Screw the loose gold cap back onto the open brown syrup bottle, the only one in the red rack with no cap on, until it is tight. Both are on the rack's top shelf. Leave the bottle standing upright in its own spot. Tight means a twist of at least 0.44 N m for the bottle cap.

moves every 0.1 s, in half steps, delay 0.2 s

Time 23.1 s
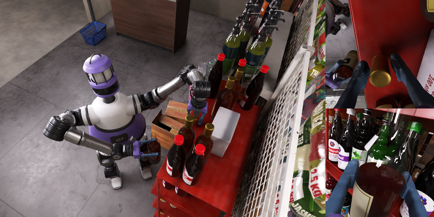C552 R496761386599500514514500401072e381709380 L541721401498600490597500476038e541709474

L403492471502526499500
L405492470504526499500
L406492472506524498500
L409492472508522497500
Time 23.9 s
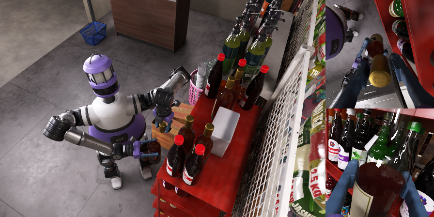C552 R496761386599500514514500401072e381709381 L500717388499600499583500444038e525699458

L474500494
L489500498
hold
hold
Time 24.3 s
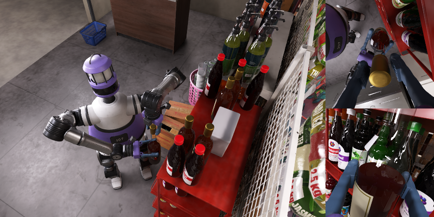C552 R496761386599500514514500401072e381709380 L491717385500600500581500441038e518696453

hold
L500504503
L501510504
L502518506
L502522506
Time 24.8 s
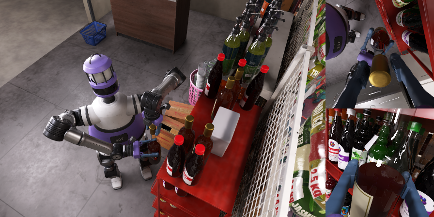C552 R496761386599500514514500401072e381709380 L491718385500600500581500441038e518696453

L500522503
L500522503
L498518501
L498512501
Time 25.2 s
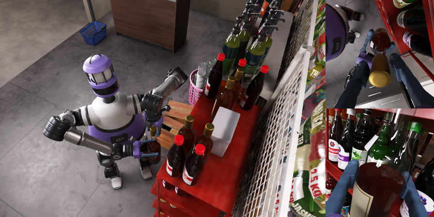C552 R496761386599500514514500401072e381709380 L492723386500600500581500441038e520697455

hold
hold
hold
L498506501
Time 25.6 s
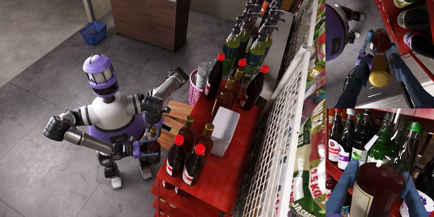C552 R496761386599500514514500401072e381709380 L492725386500600500581500441038e522697455

L498516501
L500524500
L501530502
L498528501
L498522501
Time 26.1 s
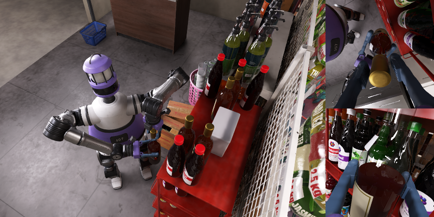C552 R496761386599500514514500401072e381709380 L492728386500600500581500441038e523698455

L498514501
L500508503
L498506501
L498504501
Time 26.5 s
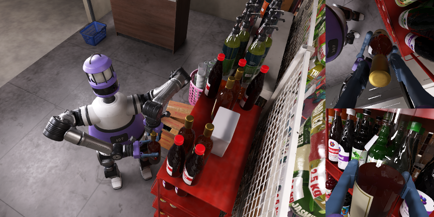C552 R496762386599500514514500401072e381709380 L492733386500600500581500441038e525699456

hold
hold
R498492501500498500500 L498502501500520500500
R500492503500496500500 L498502501500542500500
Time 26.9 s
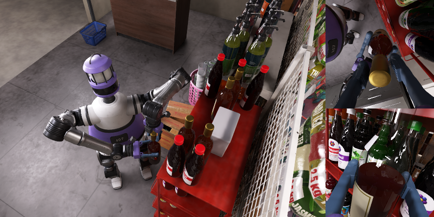C552 R496762386599500514514500401072e381709380 L492734386500600500581500441038e525699456

R500492503500494500500 L498504501500568500500
R500494503500492500500 L498504501500592500500
R501494502500490500500 L498504501500604500500e522522479
R501494502500490500500 L498504501501604502500
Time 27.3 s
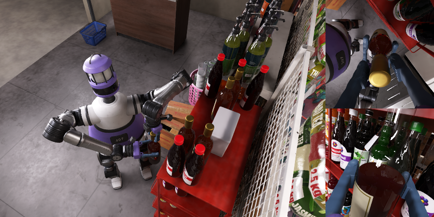C552 R496762386598500517517500402072e380710379 L492733386500600499552499415038e527701454

R498494501500490500500 L497504502503604500500
R498494501501490502500 L498504504503604500500
R498494501501492502500 L500504503503606500500e516524478
R500494500501492502500 L500502503503606500500
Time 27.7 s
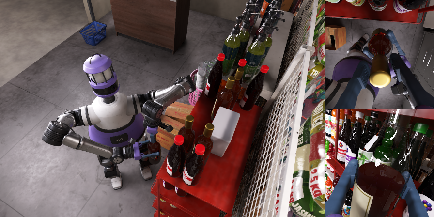C552 R496762387597500525525499403072e379712376 L492734386500600499477499403037e532706449

R498492501500490500500 L498502504502604499500e506510491
R497494500501490502500 L498504504502604499500e501498502
R498494501503492500500e497508492 L498502504502604499500e502500499
R498494501503492500500e492514486 L500502503502606499500e500500500
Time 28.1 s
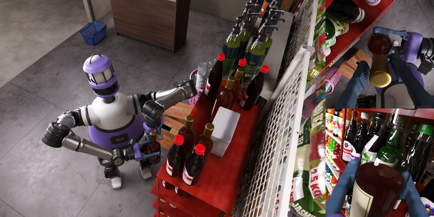C552 R496761387595501532532499405072e379713375 L492734386500600499415499447037e535710446

R497494500503492500500 L500504503502606499500e502502499
R497494500502490499500e495514486 L500502503500604500500e502502499
R498494501502490499500e494518485 L500502503502604499500e500500500
R498494501503492500500 L500502503502606499500e500502497
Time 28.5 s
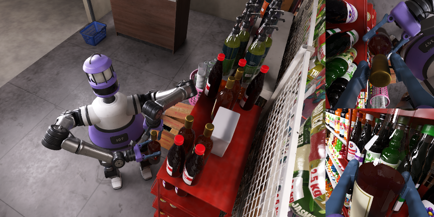C552 R496761387592501538538499408072e379715373 L492734386500600499403500523037e535710446

R498494501503492500500e497512490 L500502503500604500500e500500500
R498494501502490499500 L500502503500604500500e502502499
R498494501502490499500 L498502504500604500500e500502497
R497494502500490500500 L498502501503604500500e499500498
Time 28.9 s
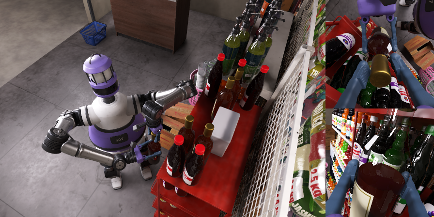C552 R496761387589501545545500411072e378719370 L492734386500600499447501585037e535710446

R498494504500492500500e501508494 L500502503503604500500e499500498
R498494504499490498500e500512490 L500502503503604500500e500500500
R498496504499490498500 L498502501500604500500e500498500
R498496504496490498500e504508495 L498500501500604500500e500502497
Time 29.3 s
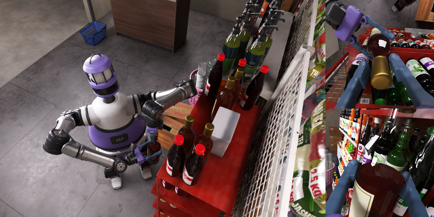C552 R496761388586501551551502414072e379720370 L492734386500600500523500597034e535710446

R497496507496490501500 L498500501502604499500e498500497
R499496506496490501500 L500500500502604499500e498500497
R499496506494490499500 L500500500502602499500e498500497
R499498506496492501500 L500500500500598500500
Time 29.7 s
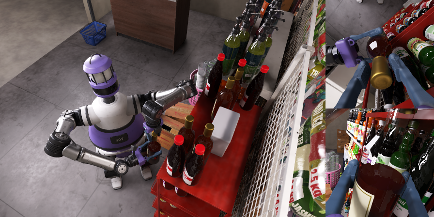C552 R495761388582499557557502418072e380723368 L492734386500600499586500552034e535710446

R499496506496494501500 L499500498500576500500e505512486
R501496504496496501500 L497500500500548500500
L496498501500526500500
R500496507498496501500
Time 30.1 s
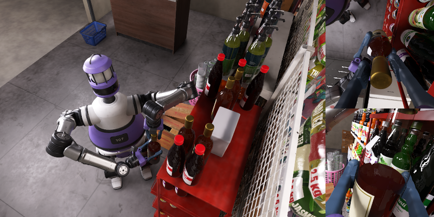C552 R495761388579499561561501421071e382723368 L492734386500600500600500492034e536712445

hold
R499498506
L497500500500508500500
L496500501500528500500
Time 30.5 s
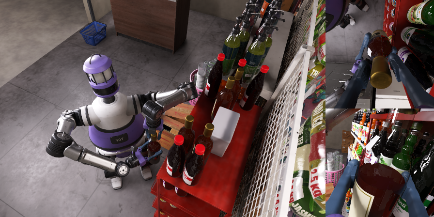C552 R495761388579499561561501421071e382724368 L492734386500600500599500486034e536712444

L497498500500544500500
L497498500500534500500
hold
L497500502500508500500
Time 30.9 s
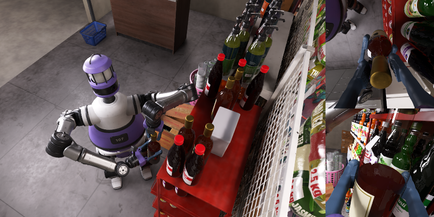C552 R495761388580499560560501420071e381724368 L492734386500600500595500468034e537713443

hold
L497498502500506500534
hold
L496498501
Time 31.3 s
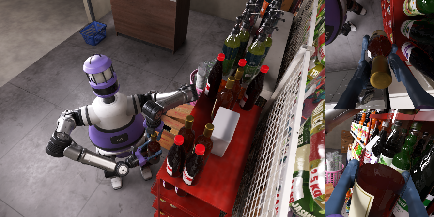C552 R495761388580499560560501420071e381724368 L492734386500600500594500466034e537714442

hold
hold
hold
L498500501500498500500
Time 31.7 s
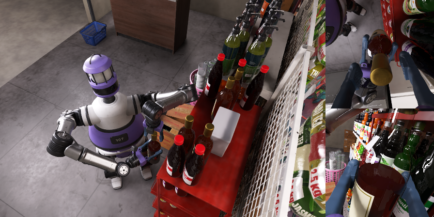C552 R495761388578500562562500422071e382723369 L492734386500600500593500464068e537714442

L498500501500482500500e499492508
L500500503500462500500
L500498503500434500500
L500498500500412500500e488480521
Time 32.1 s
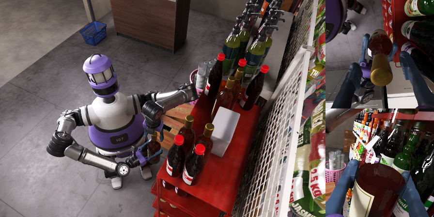C552 R495761388578500562562500422071e382723368 L492734386500600500596500473068e536713443

L498498501500402500500
L498498501500400500500e485476523
L498500501500400500500
L498500501500400500500e482476523
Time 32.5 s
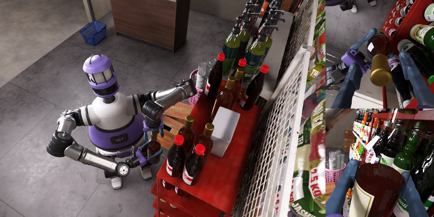C552 R495761388578500562562500422071e382723368 L492734386500600500592500538068e534709446

L498500501500400500500
L498498501499400498500
L500498503500400500500e476476522
L498498501500400500500e481482518
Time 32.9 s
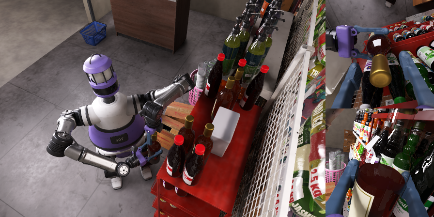C552 R495761388578500562562500422071e382723368 L492734386500600500540500592068e530704451

L498498501500400500500e493492507
L500500500500400500500e501500502
L501500502500400500500e504504499
L500500503500400500500e500500500
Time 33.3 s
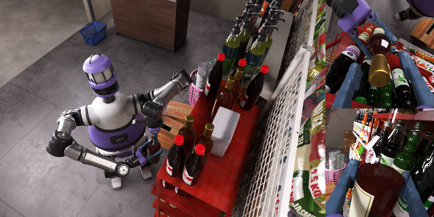C552 R495761388578500562562500422071e382723368 L492734386500600500465500594068e527701454

L498500501500400500500e498498501
L497498502499404498500e502502496
L498498501500428500500
R500494500 L500498500500454500500
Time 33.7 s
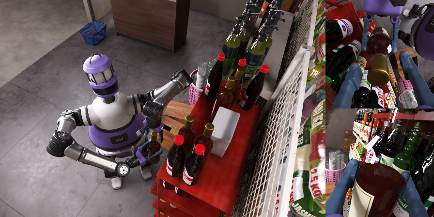C552 R495761388578500562562500422071e382723368 L492734386500600500410500544068e527701455

R498484501500502500500 L498488501493476497500
R498470501500504500500 L497476500483490497500e508502514
R497450502500508500500 L497456500472492495500e515504521
R500436503497512500500 L500440497462490495500e514502527
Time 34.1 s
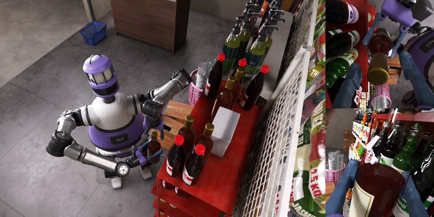C552 R495759388579500561561501421071e382723369 L492732386501600496401501514068e526700456

R498426501497514500500 L498430497455490493500e512500533
R496424501500514500500 L496426495454490491500e509500530
R497420500502514499500 L496424495453488492500e512504523
R497422500500514500500 L498424494453488492500e513508515
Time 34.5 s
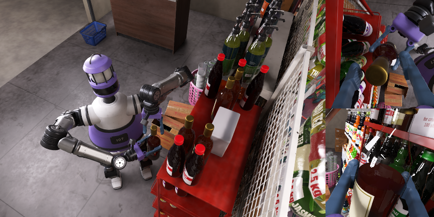C552 R495746388584501554554500416071e377715373 L492719385506594468401509505068e530701461

R499422498500514500500 L499424496453488492500e511508509
R497420500499514498500 L499424496453488492500e511506505
R497422500499516498500 L498422497453488492500e509506499
R497422500500516500500 L498424497454488494500e506506495
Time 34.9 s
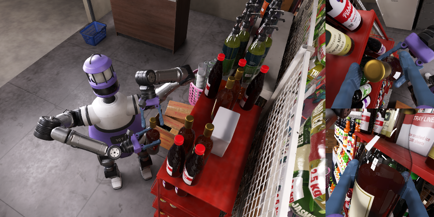C552 R495730388590500544544500410071e371707380 L491702383516576437401514492068e532702465

R497422500500514500500 L499422498453488492500e504506492
R497422500499514498500e478482524 L499422498453488492500e502504486
R497422500500514500500e479484522 L499422498453488492500e501502487
R495422496500514500500e484480529 L498422497453486492500e496500488
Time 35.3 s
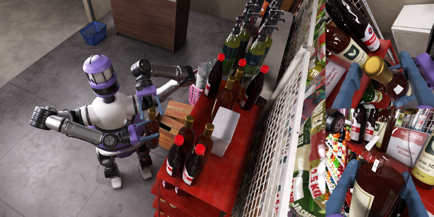C552 R494713388594501534534500406071e366699388 L491685383526548416403513478068e533703464

R496422498499514498500e487480534 L499420498453486492500e493498487
R497422500499514498500e492482533 L498420501453488492500e493496493
R497424502500514500500e493482532 L498424501454488491500e494498485
R497430502500514500500e497484530 L498430504457488492500e493498483
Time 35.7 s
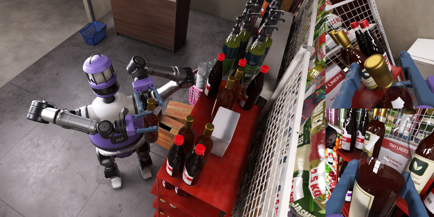C552 R494697387597500524524500403071e363696394 L491667382536515408407507464068e533703461

R497448500502510499500e499488523 L498448501468492493500
R499466498500506497500e502494516 L498466501479496495460
R499482498499504498500e501496509 L498484501489498498460
Re501498504 L498496501497498500460
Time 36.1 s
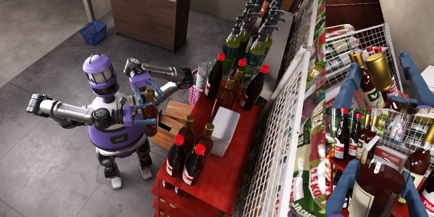C552 R493684387599500515515500401071e362692400 L491654382543488410410501457068e531702459

R498492501 L498500501
L498500501500500500460
L500500500500500500467
L500502500
